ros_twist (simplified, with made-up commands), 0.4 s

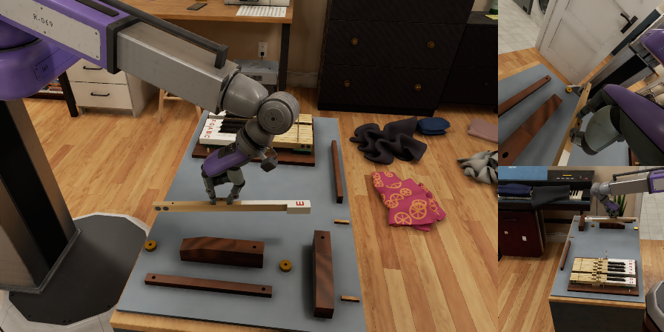R 573 -196 135, 0 0 -100, -100 -8 0, 2, tips 15 32 121, 17 65 123, 7 32 70, -8 28 65, -17 31 57. Base. Camera 699 -758 663, -9 79 -61, 99 12 0

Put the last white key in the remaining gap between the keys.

twist: {linear: {x: 0.080, y: 0.093, z: 0.029}, angular: {x: 0.03, y: -0.04, z: 1.34}}
gripper: {position: 0.000}
thumb: {thumb_x: 0.002, thumb_y: 0.003, thumb_z: -0.003}
index: {index_x: 0.000, index_y: 0.000, index_z: 0.000}
middle: {middle_x: 0.000, middle_y: 0.000, middle_z: 0.000}
ring: {ring_x: 0.000, ring_y: 0.000, ring_z: 0.000}
little: {little_x: 0.000, little_y: 0.000, little_z: 0.000}
cmd_vel: {linear: {x: 0.000, y: 0.000}, angular: {z: 0.000}}
